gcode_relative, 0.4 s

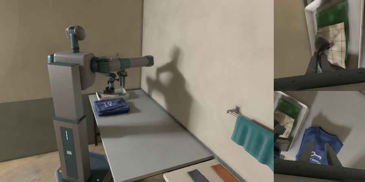R 516 -230 247, 1 1 -100, -56 -83 -1, 44. L 679 0 134, 52 41 -75, -59 -46 -66, 12. Base. Camera -1226 -893 900, 90 25 -36, 28 -96 2

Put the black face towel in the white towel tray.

T2 G91 G1 X-9.6 Y-7.6 Z-12.7 A0.0 B0.3 C-0.1 S6.8
